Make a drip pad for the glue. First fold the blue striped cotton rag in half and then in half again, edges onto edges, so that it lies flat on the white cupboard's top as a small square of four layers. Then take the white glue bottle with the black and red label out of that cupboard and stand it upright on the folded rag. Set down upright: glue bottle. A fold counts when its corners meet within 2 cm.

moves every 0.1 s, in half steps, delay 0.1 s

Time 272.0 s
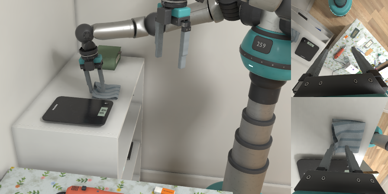C529 R457650532512599500599488494029e513587556 L519581450500600501562500421080e580534425

R490500493500500521487
R486506494500500515500
R484514496500500508500
R489520497
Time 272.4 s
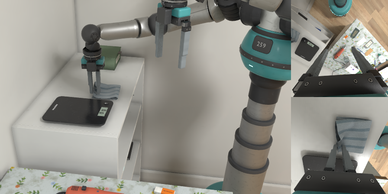C529 R454652530501600500600499494016e515589560 L519581450500600501562500421080e580534425

R494522500
R498514501
R500504500500500500514
R500488500
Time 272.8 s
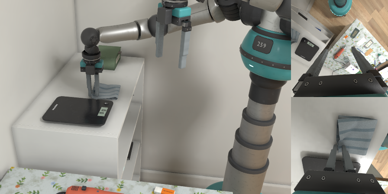C529 R453654530500600500600500494017e514590558 L519581450500600501562500421080e580534425

R502470501500500500536
R514452513
R528446525500500500533
R539456537e522472571
